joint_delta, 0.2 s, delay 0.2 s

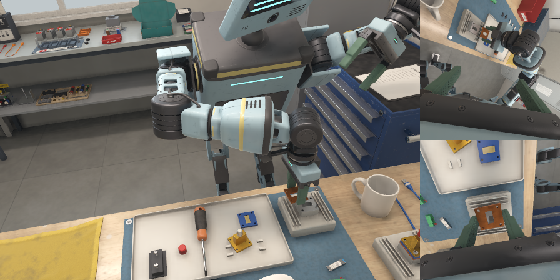R joints 128 11 -96 83 -78 88 -20, 515 -5 111, -1 0 -100, -100 -2 1, 47. L joints 163 63 -100 114 -40 68 -112, 403 173 363, 16 -69 -71, 17 -69 70, 110. Torso joints 412. Base. Camera 1041 -293 740, -78 11 -61, 20 98 -7

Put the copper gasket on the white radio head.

R482440494442491488537496 L500500500501500499501500
